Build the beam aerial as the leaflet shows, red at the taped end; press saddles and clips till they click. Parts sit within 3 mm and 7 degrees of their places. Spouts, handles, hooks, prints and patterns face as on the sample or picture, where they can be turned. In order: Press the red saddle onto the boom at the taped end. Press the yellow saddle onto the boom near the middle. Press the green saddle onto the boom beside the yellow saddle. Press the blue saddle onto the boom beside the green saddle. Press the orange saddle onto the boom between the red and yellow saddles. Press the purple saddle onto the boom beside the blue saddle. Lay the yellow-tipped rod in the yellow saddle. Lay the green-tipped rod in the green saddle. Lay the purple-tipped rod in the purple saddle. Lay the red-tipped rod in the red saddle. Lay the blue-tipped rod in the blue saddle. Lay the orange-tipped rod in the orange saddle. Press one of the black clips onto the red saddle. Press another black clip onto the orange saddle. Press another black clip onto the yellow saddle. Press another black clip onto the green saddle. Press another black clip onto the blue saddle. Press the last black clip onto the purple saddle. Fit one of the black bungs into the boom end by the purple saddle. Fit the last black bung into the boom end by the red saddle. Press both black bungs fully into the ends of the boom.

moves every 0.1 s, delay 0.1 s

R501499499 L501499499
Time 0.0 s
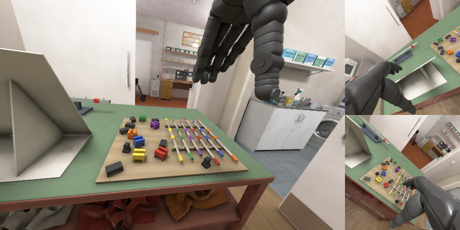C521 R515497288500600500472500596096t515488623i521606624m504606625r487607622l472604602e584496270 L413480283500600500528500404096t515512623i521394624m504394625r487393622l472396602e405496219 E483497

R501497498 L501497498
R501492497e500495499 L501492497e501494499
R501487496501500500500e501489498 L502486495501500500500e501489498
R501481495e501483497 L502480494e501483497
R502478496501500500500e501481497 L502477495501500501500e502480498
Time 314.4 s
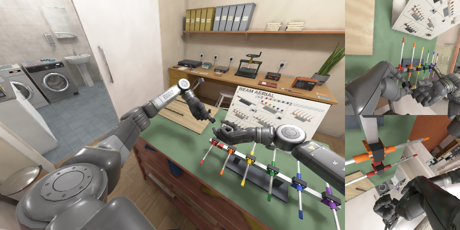C538 R550585346451500587424550458022t515521624i515572625m506544575r490540566l478540560e613570240 L543586360536508407456414476003t516467624i516442625m507455563r490458556l478459551e459574343 E538536

E454500
E419500
E389500
E371500
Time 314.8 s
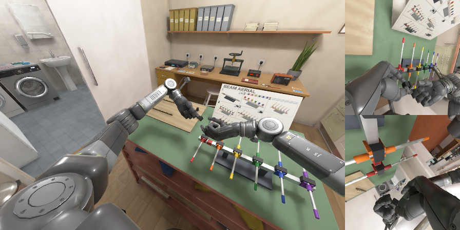C538 R516585355430500571439550439022t515521624i515572625m506544575r490540566l478540560e606570270 L506586367560508420464414465003t516467624i516442625m507455563r490458556l478459551e430574328 E522536

E368500
E383500
E412500
E448500
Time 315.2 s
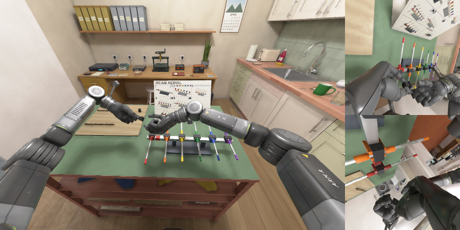C538 R452585346404500527477550417022t515521624i515572625m506544575r490540566l478540560e571570317 L437586351591508460486414451003t516467624i516442625m507455563r490458556l478459551e390574280 E493536

hold
hold
hold
hold
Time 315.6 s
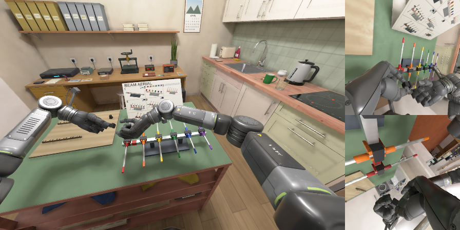C538 R442585342402500519484550415022t515521624i515572625m506544575r490540566l478540560e563570322 L427586346594508468490414450003t516467624i516442625m507455563r490458556l478459551e386574270 E488536

hold
Lt500487496
R499499500t500501500
R493500502t500505499i500496499m500500499r500500499l501500499
R487501503t501503500i500498500r500499500l501500500
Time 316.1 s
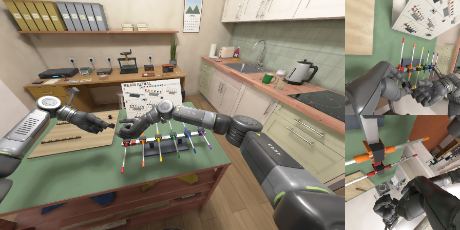C538 R441585342402500519484550415021t515522624i515572625m506544575r490540566l478540560e562570323 L427586346595508468490414450003t515466624i516442625m507455563r490458556l478459551e385574270 E488536

R484500503t500504500i500496500r500500499l500500499
R487499502t500498501i500502501r500500501l500499500
R493498501t500499500i500501500m500500501
Rt500502500i500497500
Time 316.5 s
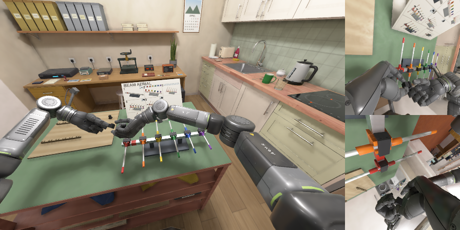C538 R435586343402500519484550415018t515524624i515571625m507543574r490540566l479539559e556570323 L427586346595508468490414450003t515466624i516442625m507455563r490458556l478459551e386574270 E488536

R501499499t500505500i500495500
R501499499
Rt500504500i500495500
Rt500504500i500495500
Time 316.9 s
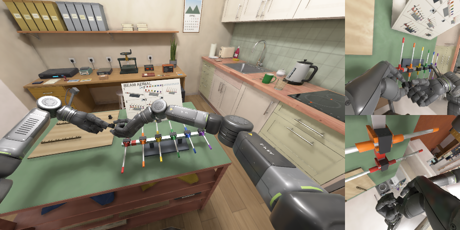C538 R435586344402500519484550415011t515528624i515565626m507543574r490540566l479539559e556570323 L427586346595508468490414450003t515466624i516442625m507455563r490458556l478459551e386574270 E488536

Rt500504500i500495500
Rt500499500i500495500
Rt500503499i500496499r500500499
Rt501510497i501491497m500500497r500500497l500501498
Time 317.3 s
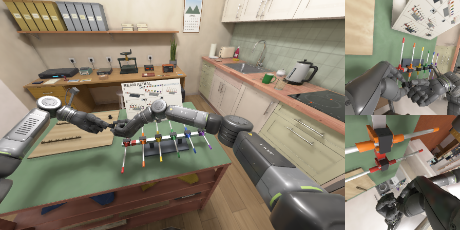C538 R435586343402500519484550415009t515529625i515561626m507543575r490540566l479539559e556570323 L427586346595508468490414450003t515466624i516442625m507455563r490458556l478459551e386574270 E488536

Rt501516495i502488495l501500497
Ri502487495m500500497r500500497l501500497
Rt501515496m500500497r500500497l501501497 Lt502488496i502512496
Rm500500497r500500497l500500498 Lt501495499i501505499
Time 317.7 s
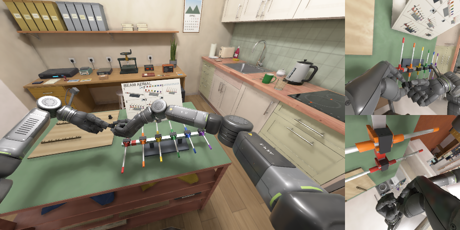C538 R435586344402500519484550415006t515531624i516561625m507544571r490540563l479539556e556570323 L427586346595508468490414450003t515466624i516442625m507455563r490458556l478459551e386574270 E488536

Rm500500497r500500497l500500498 L500499499t500501500i500499500
Rm500500497r500500497l500500498
Lt500502500i500499500
Rm500500497r500501498l500501498 Lt500502500i499498500
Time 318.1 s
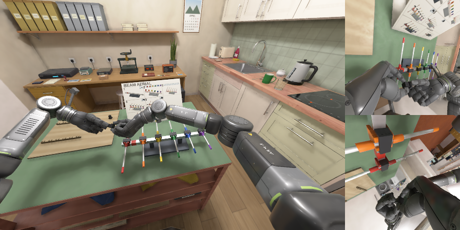C538 R435586344402500519484550415006t515531624i515561625m507544567r491540559l479540553e556570323 L426586346595508468490414450006t515469624i516440626m507455563r490458556l478459551e386574270 E488536

Lt500504500i499496500
Rt502514496m500500497r499501498 L501498499t500507500i499491500m500501505r500500503l500500503
Lm500501504r500501504l500501503
Rm500501498r499501499l500501499 Lt500503500m500501507r500502507l501502506
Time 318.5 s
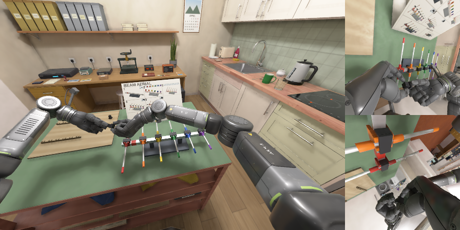C538 R435586344402500519484550415006t515531624i515561625m507544564r490541557l479540552e556570323 L426586346595508468490414450014t515474624i515434626m507456565r490458558l478459553e386574270 E488536

Lm500499504
Lm500499504r500499503l500500503
R502499499r500502499 L500499500m500500502r500500502l500500502
R504499499 L499499500m500500502r500500502
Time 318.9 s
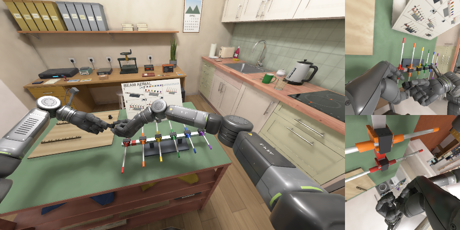C538 R435586344402500519484550415007t515531624i515561625m507545563r490542556l478541551e556570323 L426586346595508468490414450018t515476624i515430626m507455571r490459564l478460558e386574270 E488536

R506499498 L497498501m500500502
R509498498 L495498501r500501501l501500501
R512498497 L492498502
R515499498502500499500 L496498502501500501500t500495500i500507500m499501502
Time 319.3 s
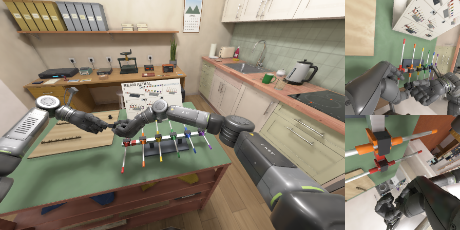C538 R437586343402500519484550415007t515531624i515561625m507545563r490543556l478541551e559570323 L424585346595508468490414450017t515476624i515430626m507456573r490460566l479461559e386573272 E488536

R519500501503499499500 L504499502503500503500
R527500504506498498500 L515499502506500506500t501495500i501508499
R539501507508497498500 L525500502509501508500t500496500i501508499
R549500509511496498500 L533500503512502510500t500496500i501506500
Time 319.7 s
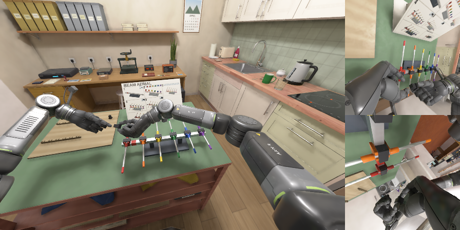C538 R446586344402501517486555418007t515531624i515561625m507545563r490543556l478541551e568569322 L427586348594514469495416446008t515470624i515439625m506457574r490460566l479461560e386573271 E488536

R557501512512495497500 L539501504514502512500t500496500i500504500
R561502513513494497500 L542501505515502513500t500496500i500505500
R561502512513494497500 L542501504515503513500t500496500i501505500
R560503512514494498500 L541502504515504514500t500495500i501505500
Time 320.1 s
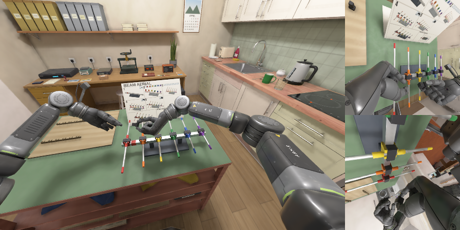C538 R470588350401503510495570429007t515531624i515561625m507545563r490543556l478541551e583567318 L443588350588538470506429429000t515465624i516446626m506457575r490460566l479461560e386574272 E488536

R560502512514494498500e535493485 L542501504515505514500t500495500e508495510
R561503513514494499500e533493484 L543502504514505514500t500495500e510493513
R560502512513494499500 L542502504513505513500t500495500
R560503512513494499500 L541502504513506514500t500496499i500505499m500500499
